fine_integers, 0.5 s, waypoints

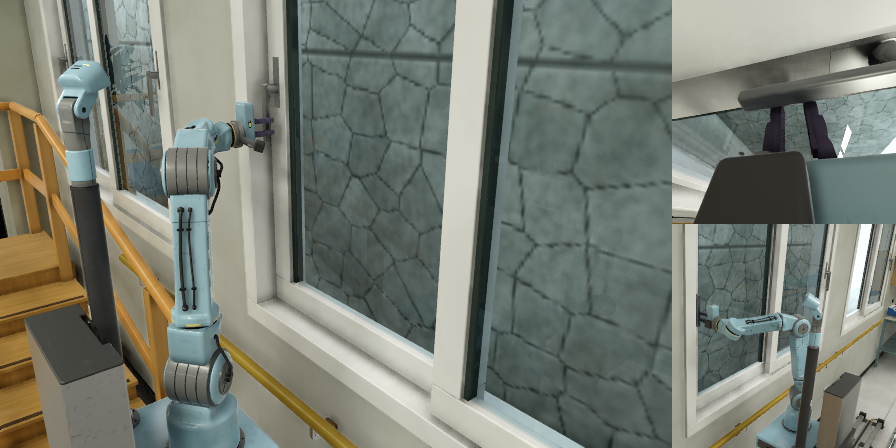R 454 331 1497, 100 0 1, -1 1 100, 20. Base. Camera -339 -951 1745, 59 74 -32, 78 -62 0
45390,33118,149650,11983,12096,12081,1960,0,0,0

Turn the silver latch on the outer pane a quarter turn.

36694,32160,149884,11983,12085,12098,7200,3,-33,-7
